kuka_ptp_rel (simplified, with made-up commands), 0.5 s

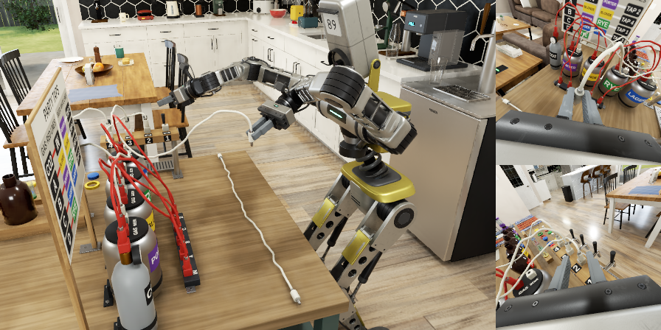R joints 109 47 -101 93 -142 85 85, 623 -357 1091, 71 -57 -41, -62 -78 0, 30. L joints 129 16 -102 126 -114 104 121, 426 65 1092, 87 26 -43, 28 -96 0, 16. Torso joints 338. Base. Camera 789 1084 1535, -29 -85 -45, -94 33 -2

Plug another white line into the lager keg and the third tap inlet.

R: PTP_REL {A1 0.00, A2 0.23, A3 -0.01, A4 0.21, A5 -0.03, A6 -0.02, A7 0.02}
L: PTP_REL {A1 0.01, A2 -0.08, A3 0.02, A4 -0.04, A5 0.03, A6 0.03, A7 0.01}
L: GRIP(0.0)
SET_base({forward 0.0, left 0.1, turn_left -3.69})
